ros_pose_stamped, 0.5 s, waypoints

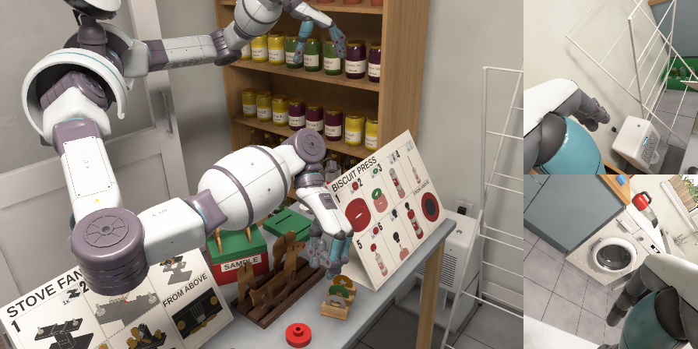R 527 -565 193, -26 -15 -95, 41 -91 4, 14, tips 22 34 153, 23 82 154, 9 55 93. L 699 112 469, 0 0 -100, -100 0 0, 119, tips 22 14 152, 30 -130 154, 6 -130 154. Base. Camera 333 -1319 840, 9 88 -47, 99 -15 -8
right_pose: {position: {x: 0.5266, y: -0.5647, z: 0.1930}, orientation: {x: 0.967, y: 0.205, z: -0.143, w: 0.049}}
right_gripper: {position: 0.0136}
right_thumb: {thumb_x: 0.0216, thumb_y: 0.0342, thumb_z: 0.1531}
right_index: {index_x: 0.0233, index_y: 0.0819, index_z: 0.1544}
right_middle: {middle_x: 0.0088, middle_y: 0.0545, middle_z: 0.0928}
left_pose: {position: {x: 0.6988, y: 0.1122, z: 0.4689}, orientation: {x: -0.707, y: 0.707, z: 0.001, w: 0.001}}
left_gripper: {position: 0.1190}
left_thumb: {thumb_x: 0.0215, thumb_y: 0.0136, thumb_z: 0.1519}
left_index: {index_x: 0.0299, index_y: -0.1296, index_z: 0.1536}
left_middle: {middle_x: 0.0058, middle_y: -0.1301, middle_z: 0.1545}
base: {forward: 0.0000, left: 0.0000, turn_left: 0.000}

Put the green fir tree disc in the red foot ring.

right_pose: {position: {x: 0.5612, y: -0.5326, z: 0.1633}, orientation: {x: 0.985, y: -0.053, z: -0.164, w: 0.009}}
right_gripper: {position: 0.0137}
right_thumb: {thumb_x: 0.0216, thumb_y: 0.0340, thumb_z: 0.1531}
right_index: {index_x: 0.0232, index_y: 0.0821, index_z: 0.1544}
right_middle: {middle_x: 0.0079, middle_y: 0.0544, middle_z: 0.0929}
left_pose: {position: {x: 0.6994, y: 0.1127, z: 0.4694}, orientation: {x: -0.707, y: 0.707, z: 0.000, w: 0.000}}
base: {forward: 0.0001, left: 0.0001, turn_left: 0.000}
